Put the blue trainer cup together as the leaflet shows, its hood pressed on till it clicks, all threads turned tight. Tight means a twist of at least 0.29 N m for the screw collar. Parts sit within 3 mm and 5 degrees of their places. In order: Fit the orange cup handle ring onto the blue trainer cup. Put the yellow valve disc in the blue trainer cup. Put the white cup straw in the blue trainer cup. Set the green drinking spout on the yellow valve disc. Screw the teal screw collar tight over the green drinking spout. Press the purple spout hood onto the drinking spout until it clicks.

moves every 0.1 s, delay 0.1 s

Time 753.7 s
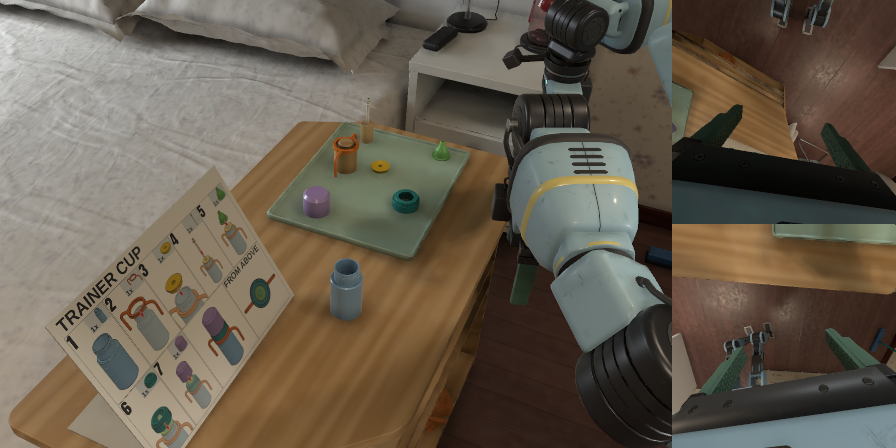C540 R594671505500600500513500599110e664621538 L563663418500600499486499401110e572621343

hold
B501499500
B503496500
B505491500
B508486499
B511481499
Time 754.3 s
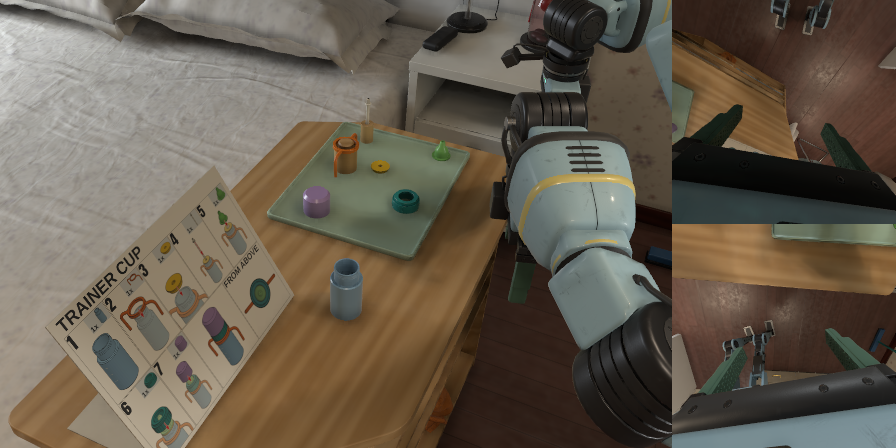C540 R593671507500600500513500599110e662621541 L562663420500600499486499401110e570621347

B514477499
B516474499
B518471498
B520468498
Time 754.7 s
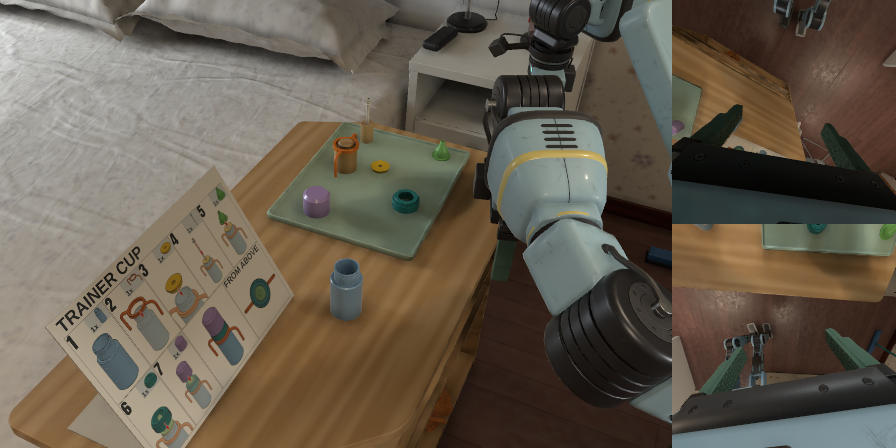C540 R589671519500600500513500599110e658621553 L558663432500600499486499401110e565621359

B521466499
B522464499
B523463498
B523462498
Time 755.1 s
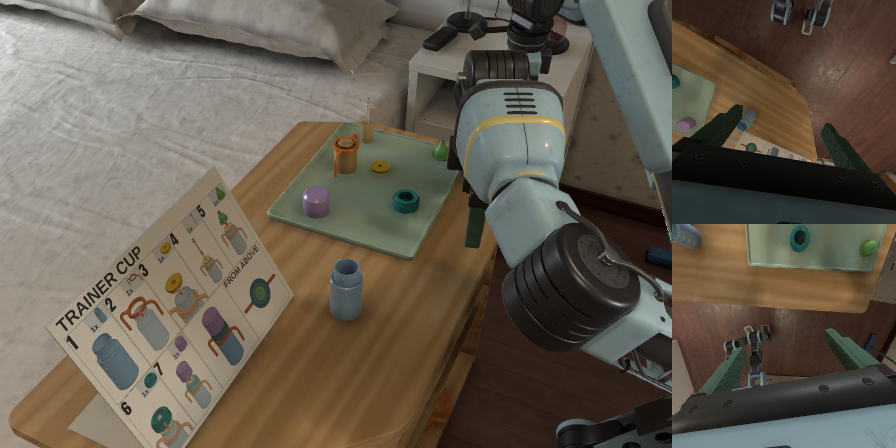C540 R582671535500600500514500599110e651621569 L551663449500600499485499401110e557621376

B523462498
B523463498
B522464498
B522465499
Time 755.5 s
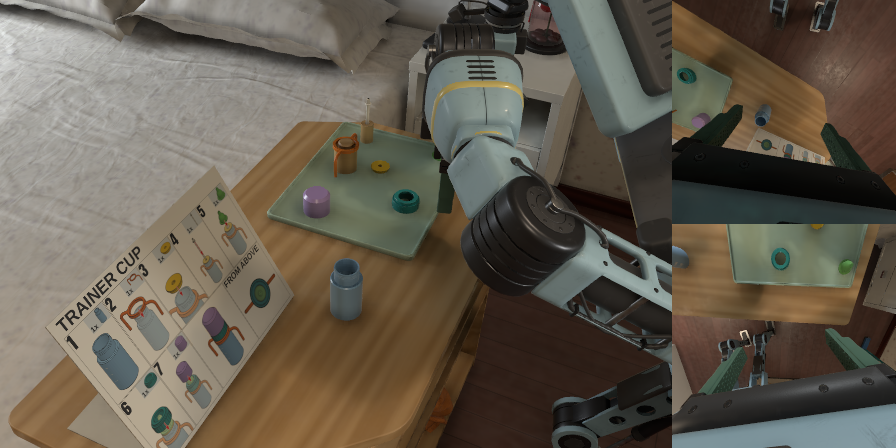C540 R576671553500600500514500599110e645621587 L543663467500600499484499401110e550621394

B520467499
B518469498
B517472498
B515476499
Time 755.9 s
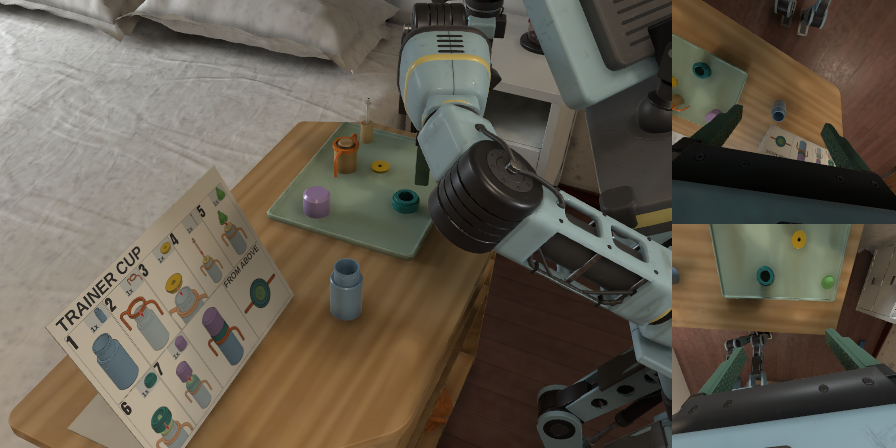C540 R570671569500600500515500599110e639621602 L537663483500600499484499401110e543621409

B512481499
B509485499
B507489500
B504493500
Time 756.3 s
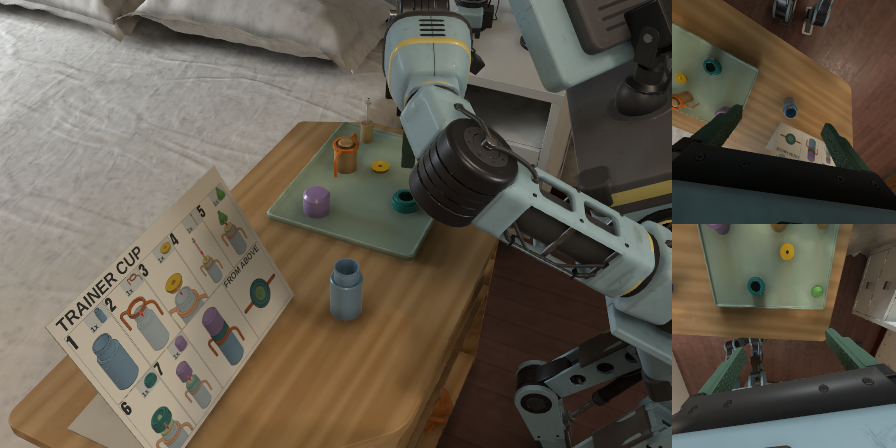C540 R566671578500600500515500599110e637621609 L534663492500600499484499401110e540621417

hold
hold
hold
hold
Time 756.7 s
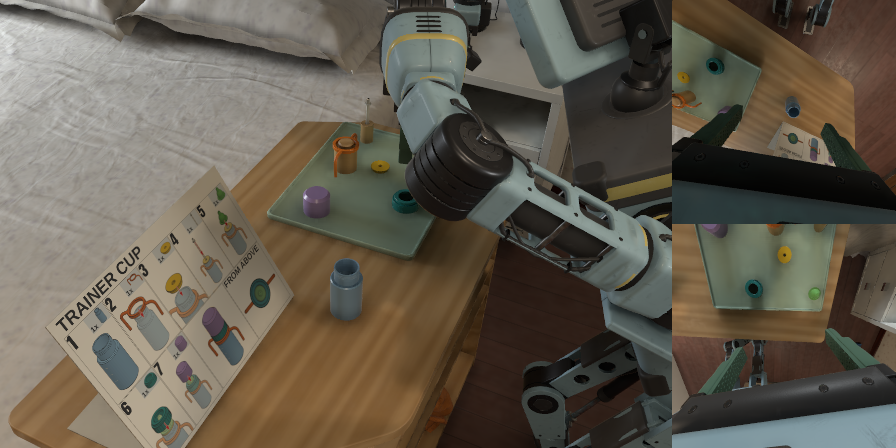C540 R566671579500600500515500599110e636621610 L533663493500600499484499401110e540621417

hold
hold
hold
R500500502
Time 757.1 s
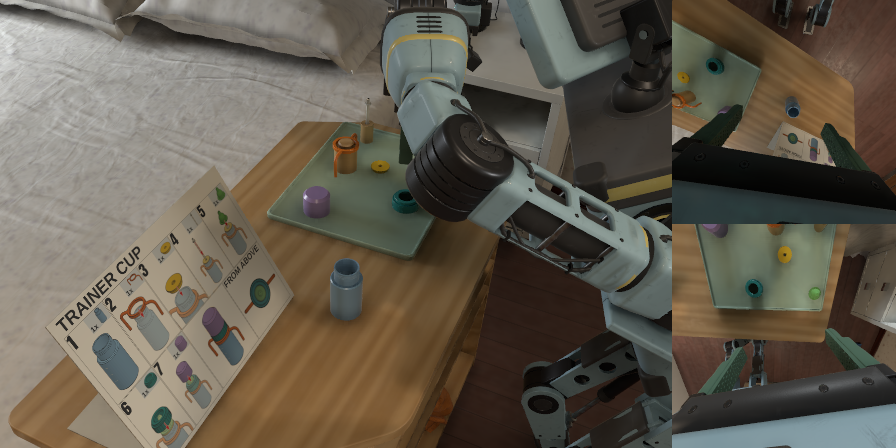C540 R566671579500600500515500599110e636621610 L533663493500600499484499401110e540621417

R500500506499501501500
R500500510498501502500e507508503
R499501514498501503500e508509504
R499502517498501503500e509512505
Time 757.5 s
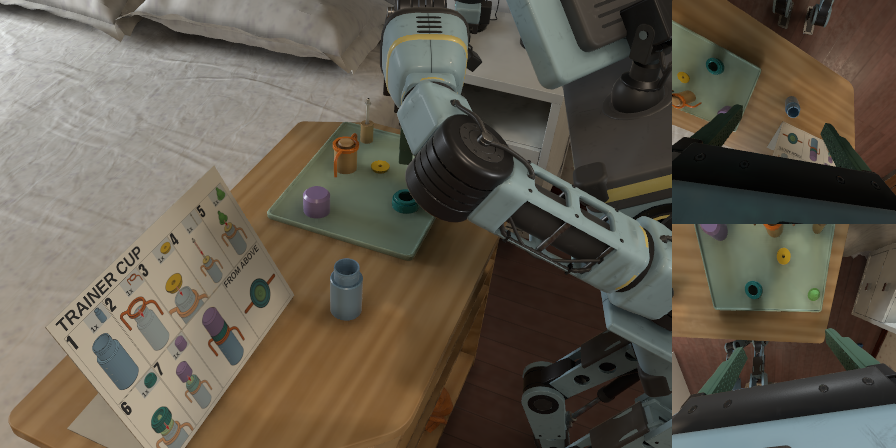C540 R566671582498600498516502599110e639624611 L533663493500600499484499401110e540621417

R500503520497501503500e510516506
R500505521497500503500e510520507
R499506523496500504500e509522507
R498510524496500504500e508525507
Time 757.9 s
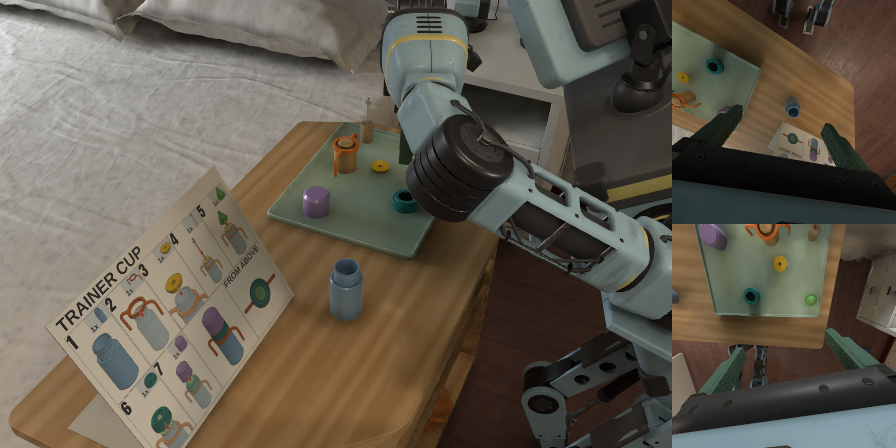C540 R565672590493600494517507598110e643633614 L533663493500600499484499401110e540621417

R498513524496500504500e506528507
R497516523495498503500e503529507
R494518521495497503500e499531507
R492521518495496503500e496532506
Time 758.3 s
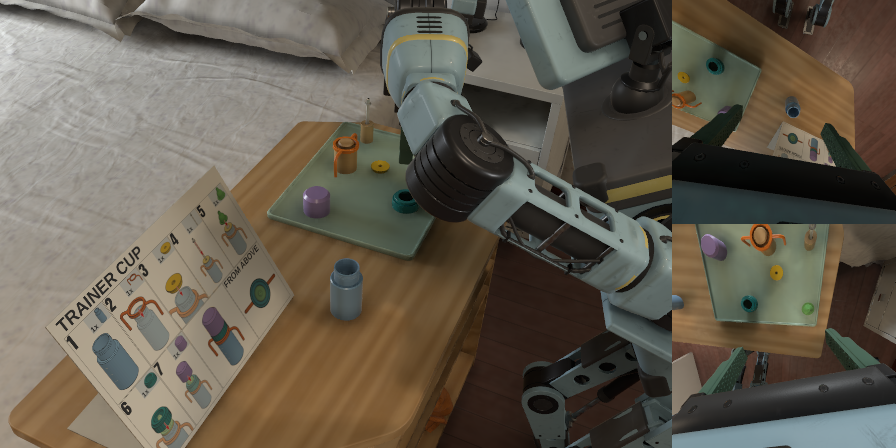C540 R564678600488598485514516598110e644646617 L533663493500600499484499401110e540621417

R489523514496494503500e491534506
R485525510496492502500e486535504
R482526506497491502500e480531504
R479527502498490501500e477528502
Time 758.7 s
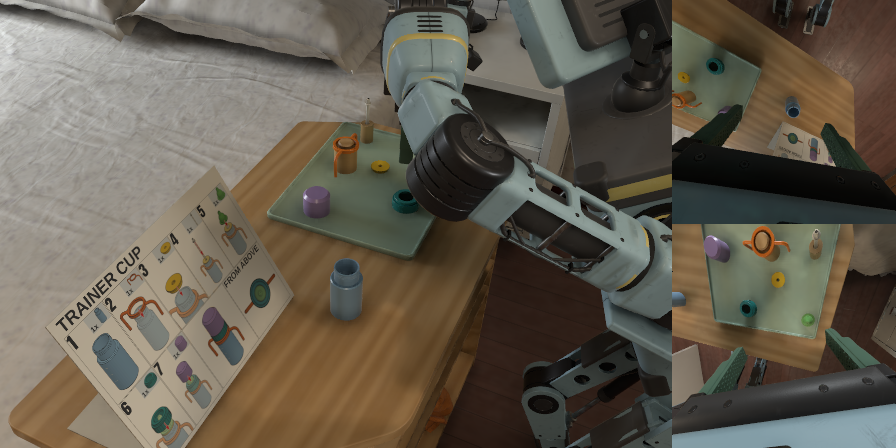C540 R558688606486596477504523597110e638660619 L533663493500600499484499401110e540621417

R475523498499488502500e473525500
R473520494499487501500e469523498
R472519491501486500500e466516497
R469516488502485501500e465511496
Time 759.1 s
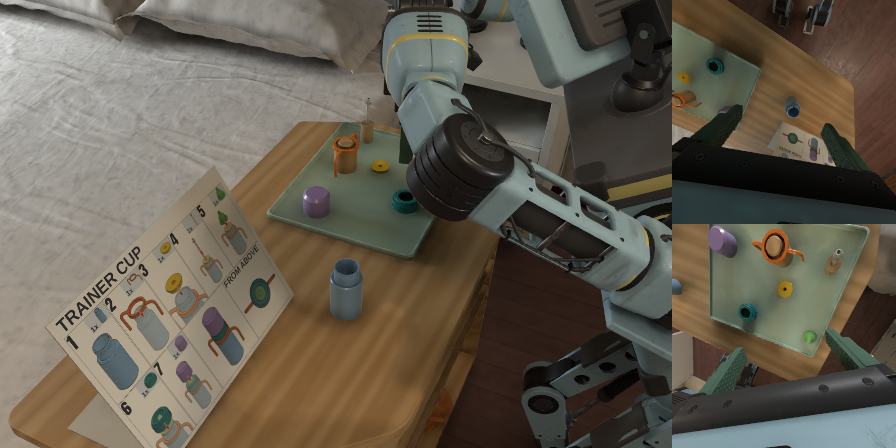C540 R548698604489596473486526596110e625669618 L533663493500600499484499401110e540621417

R469512486503485501500e464509494
R470508485505485500500e463506492
R471505485506485500500e465498492
R472502486507486500500e467495491
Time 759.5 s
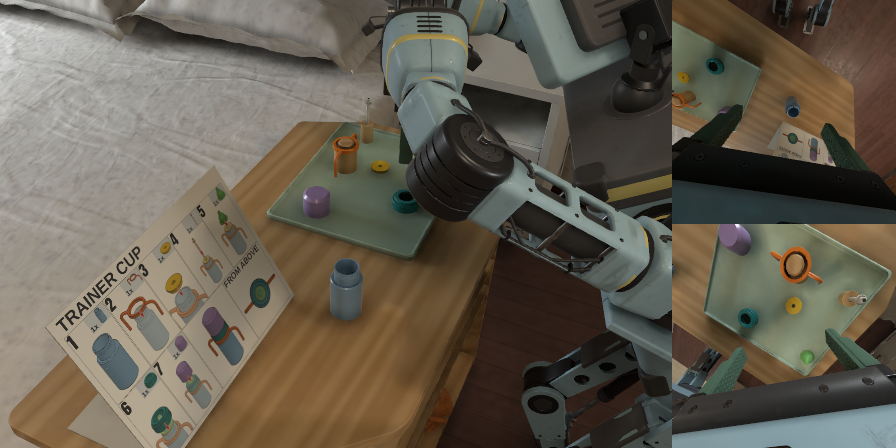C540 R535703598495597476464520591110e609671615 L533663493500600499484499401110e540621418

R474498488508487500500e469494490
R477496489508488500500e472492490
R479495490508489500500e474491490
R481493491507490500500e478489491
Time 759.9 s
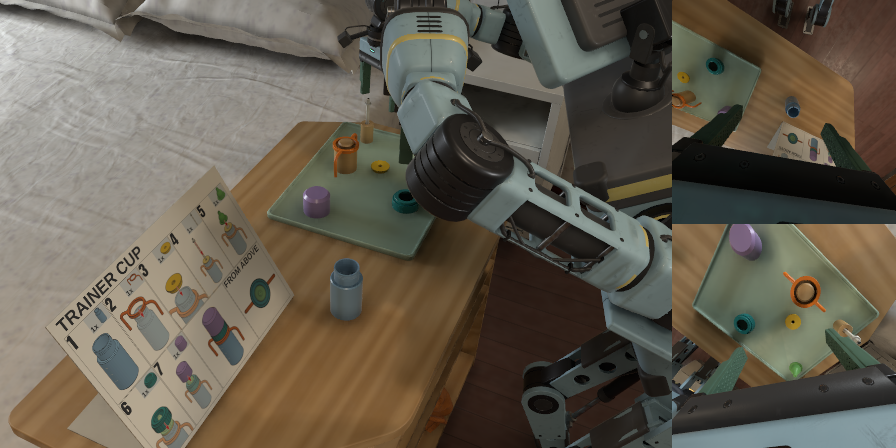C540 R524702593499599487447510584110e597668610 L533663493500600499484499401110e540621417

R484493493507491500500e482488492
R487493495506492500500e486489493
R490493496505494500500e489492494
R492495497504496500500e491494495
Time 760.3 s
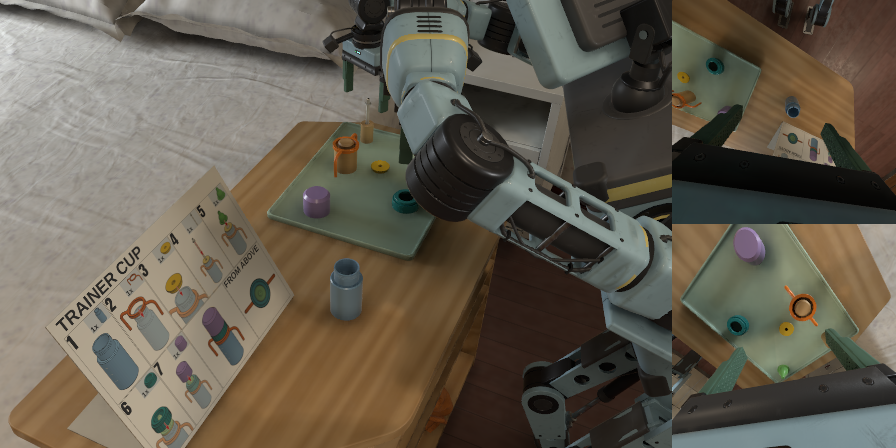C540 R518699590500600496436503577110e590664607 L533663493500600499484499401110e540621417

R494496498503497500500
hold
R500500500501500500500
R500500500
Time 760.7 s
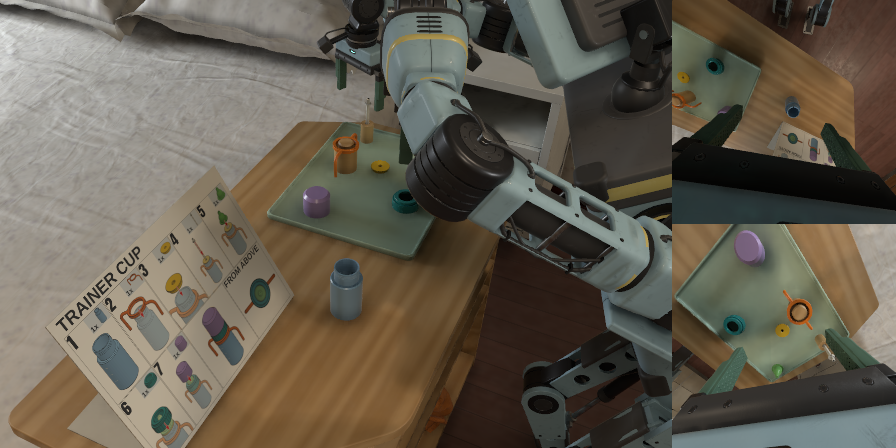C540 R516697589500600500434500575110e588663606 L533663493500600499484499401110e540621417

hold
hold
R497507502 L499505494502497498500
R494516505 L498510487504494496500
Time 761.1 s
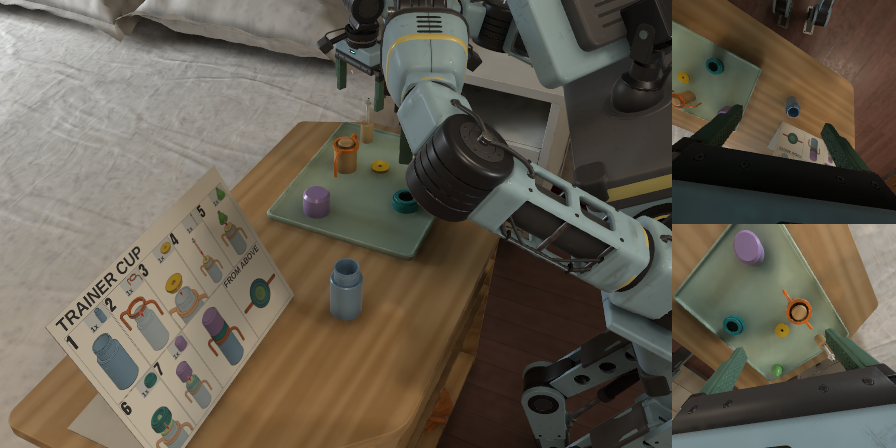C540 R515698589500600500434500575110e588663606 L533664492501600500485500401110e539622416

R490528508 L497515480506491493500
R488537509 L497518477508489491500
R490542508 L496519478509487490500
R493541505 L496518480509487490500
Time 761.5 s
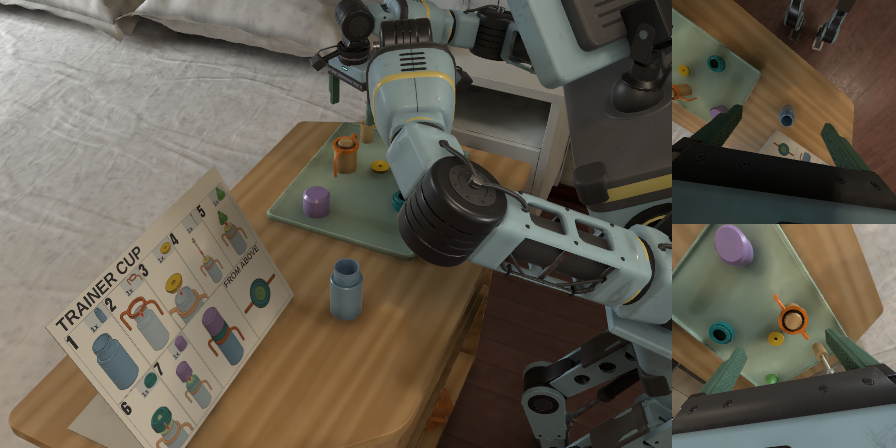C540 R511713592500600500434500575110e586669604 L532671483512599513502512401110e536630401

R497531503 L497517483509487490500
R499521501 L497517484510487490500
R500509500 L496516485510487490500
R500504500 L496517486509487490500e505520468
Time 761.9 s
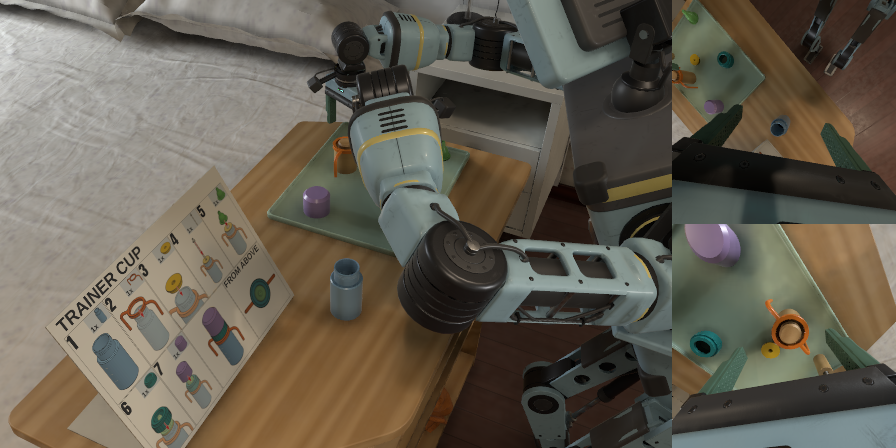C540 R510723593500600500434500575110e586673603 L531678476521593530524525406110e537640385

Re500497501 L496517487509487490500e507519470
L496516488509487490500
L495516489509487490500
L495516490509487490500
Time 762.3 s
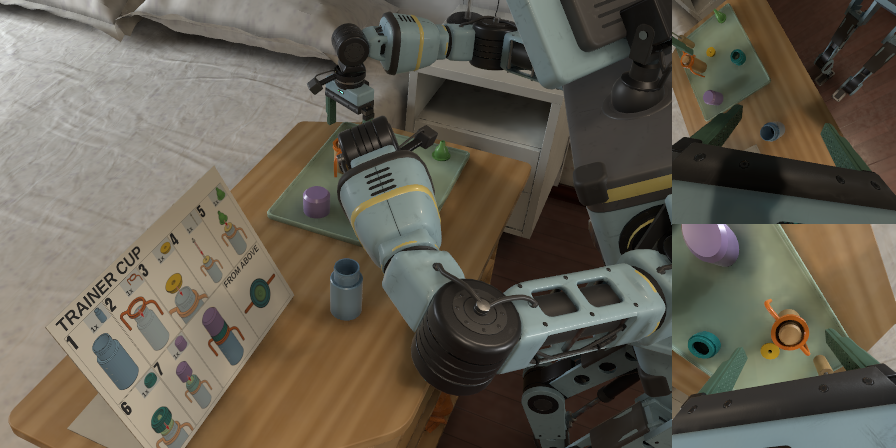C540 R510723593500600500434500575110e586672603 L529685471527584547545532417110e540649373

L494517491509487490500
L494517491509487490500
L494517492509487490500
L494517492509487491500
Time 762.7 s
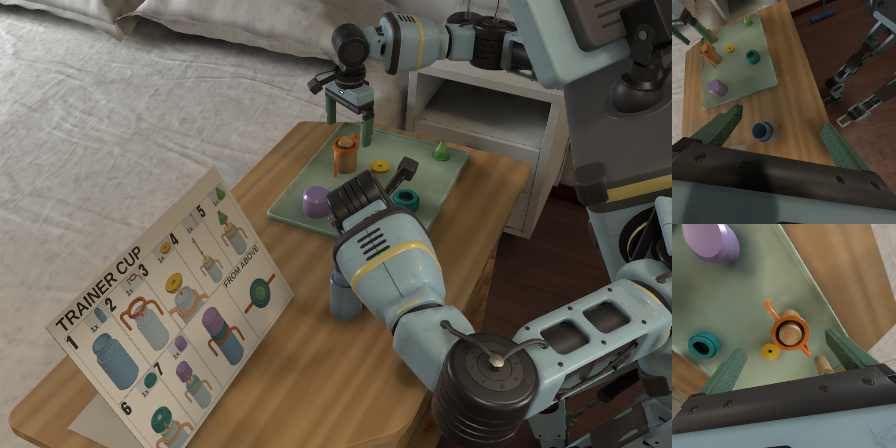C540 R510723593500600500434500575110e586672603 L527693467528573563565534432110e545658363

L493518493510487491500
L493518494510487490500
L493518495509487490500
L492519496509487490500
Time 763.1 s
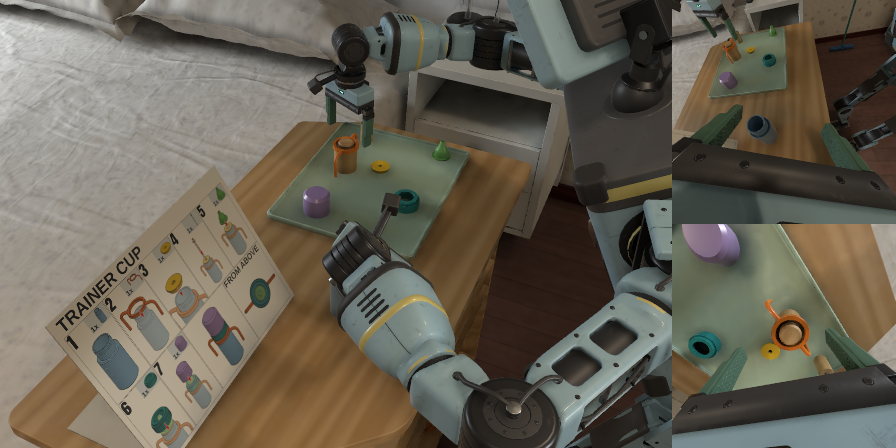C540 R510723593500600500434500575110e586672603 L524700464523559578582532452110e552667356

L492520496509487491500e512515489
L491520496509487491500e512515490
L491521497509487490500e511517493
L490522498510487490500e511519494
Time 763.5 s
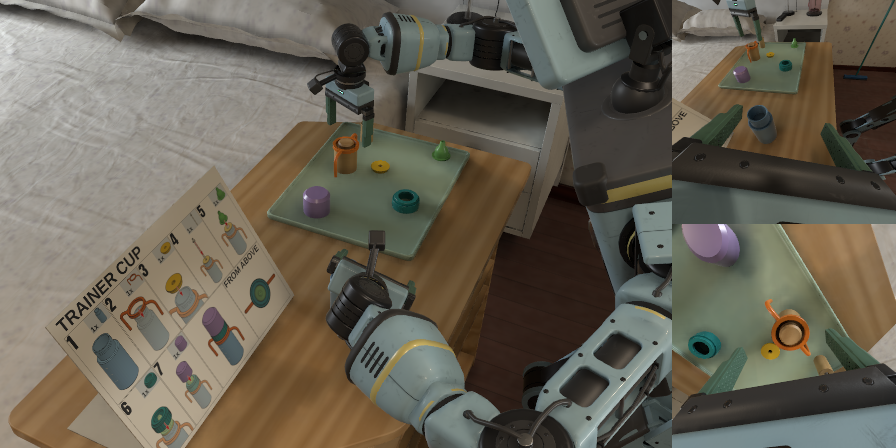C540 R510723593500600500434500575110e586672603 L521709463514545588593524473110e557674352

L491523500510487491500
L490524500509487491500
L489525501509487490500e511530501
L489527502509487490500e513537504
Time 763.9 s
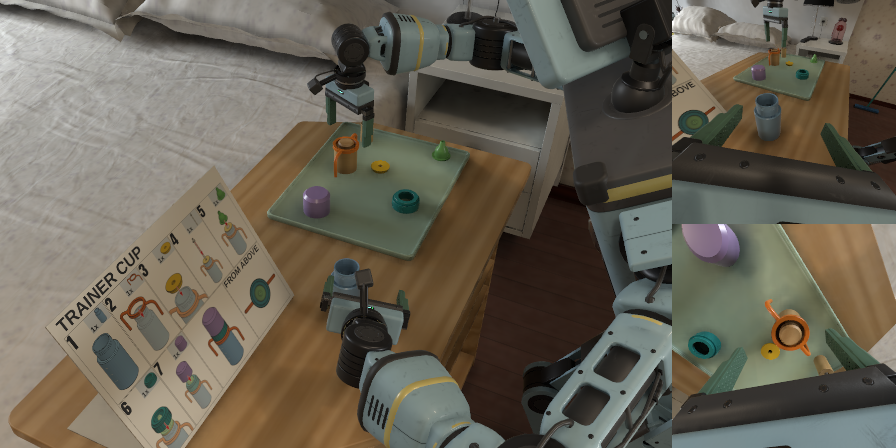C540 R510723593500600500434500575110e586672603 L517719463502530595599513494110e561684351

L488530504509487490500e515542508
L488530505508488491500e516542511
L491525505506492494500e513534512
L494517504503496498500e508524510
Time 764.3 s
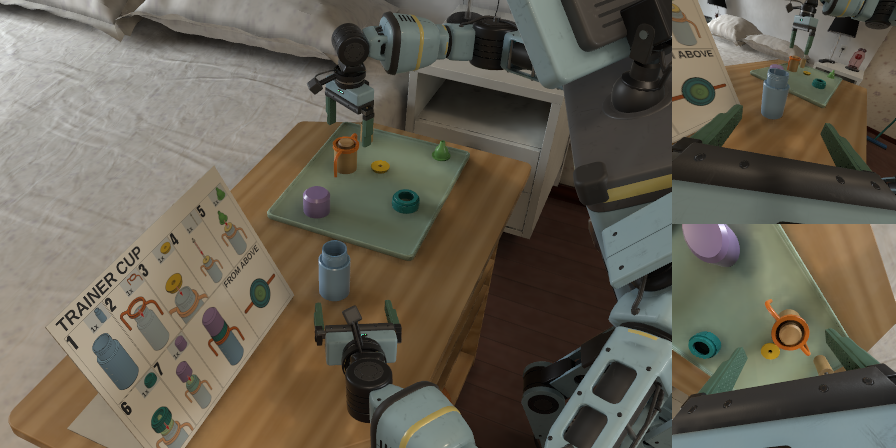C540 R510723593500600500434500575110e586672603 L512731465489520597599500511110e567701355

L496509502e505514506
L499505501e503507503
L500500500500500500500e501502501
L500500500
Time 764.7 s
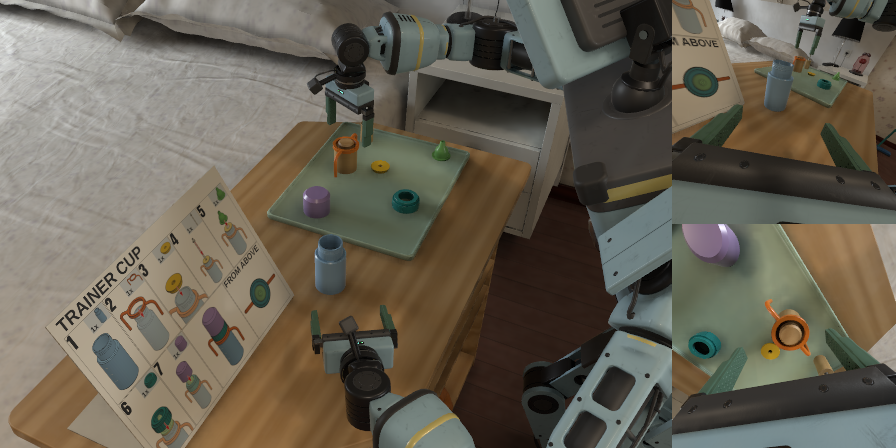C540 R510723593500600500434500575110e586672603 L511734465488519597599500512110e569704357

hold
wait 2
R498504504500500500468 L498500506
R496508508 L496500513
R497516507 L493501522
